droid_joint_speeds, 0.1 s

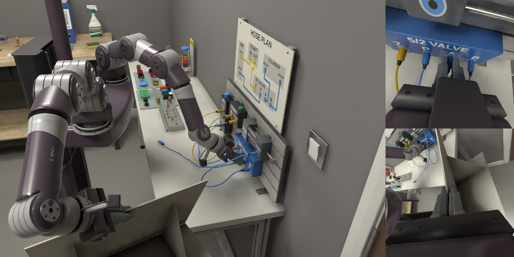R joints 84 50 18 51 -146 -101 -103, 224 -589 309, 49 61 -62, 36 -79 -49, 7. L joints -40 67 21 65 79 -36 -35, 575 -76 77, 73 15 -67, 21 -98 1, 13. Torso joints 820. Base. Camera 366 -1121 847, 2 86 -51, 100 -2 0

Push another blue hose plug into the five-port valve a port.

[-0.01, 0.00, 0.00, 0.00, 0.00, 0.00, 0.01, 1.00, 0.03, 0.04, -0.03, -0.05, -0.01, 0.01, -0.03, 0.72, 0.000, 0.000, 0.000, 0.00]
